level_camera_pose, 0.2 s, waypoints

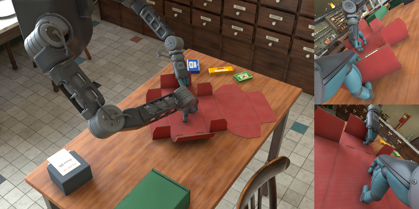R 85 1116 1225, 1 100 1, 34 -1 94, 23, tips 14 21 105, 16 75 106, 6 44 73, -10 40 65. L 61 1111 1415, 4 99 -16, -25 17 95, 27, tips 16 -18 106, 16 -77 107, 6 -44 74, -10 -42 64. Base. Camera 1914, -3 65 76, 100 5 0
R521779556501600501534499594023t500500500i500500500m500500500r500500500 L515778604504599484475517595027t500500500i500500500m500500500r500500500 B500500500

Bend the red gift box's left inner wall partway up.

R519783555500600501534499594026t502497501i499501502 L515776602506598481475520595028t500501500i500501501r500501503
